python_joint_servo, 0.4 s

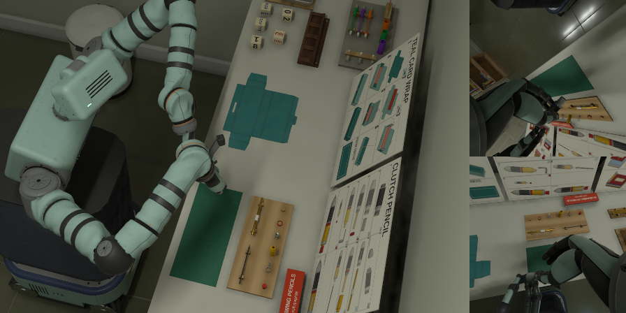R joints 117 60 -63 100 -112 107 -92, 549 -51 187, -20 66 -72, 62 -48 -62, 23, tips 13 22 104, 18 57 105, 3 57 105. L joints 151 58 -109 126 90 -40 -38, 521 -3 150, 89 -15 -42, 42 65 64, 10, tips 12 -27 105, 18 -50 105, 3 -50 106. Torso joints 92. Base. Camera 794 -969 1777, -11 52 -84, 97 24 2
right.servo_j([2.036, 1.051, -1.091, 1.744, -1.959, 1.864, -1.614])
right.gripper.move(0.023)
right.move_thumb(0.013, 0.022, 0.104)
right.move_index(0.018, 0.057, 0.105)
right.move_middle(0.003, 0.057, 0.105)
left.servo_j([2.641, 1.020, -1.910, 2.194, 1.572, -0.696, -0.661])
left.gripper.move(0.010)
left.move_thumb(0.012, -0.027, 0.105)
left.move_index(0.018, -0.050, 0.105)
left.move_middle(0.003, -0.050, 0.106)
torso.move(0.092)
base.move(0.000, 0.000, 0.000)

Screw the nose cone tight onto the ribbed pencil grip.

right.servo_j([2.074, 0.995, -1.241, 1.586, -2.108, 1.734, -1.978])
right.gripper.move(0.022)
right.move_thumb(0.012, 0.022, 0.105)
right.move_index(0.018, 0.056, 0.106)
right.move_middle(0.003, 0.056, 0.104)
left.servo_j([2.666, 0.984, -1.923, 2.170, 1.679, -0.752, -0.823])
left.gripper.move(0.000)
left.move_thumb(0.014, -0.048, 0.097)
left.move_index(0.017, -0.038, 0.100)
left.move_middle(0.004, -0.040, 0.101)
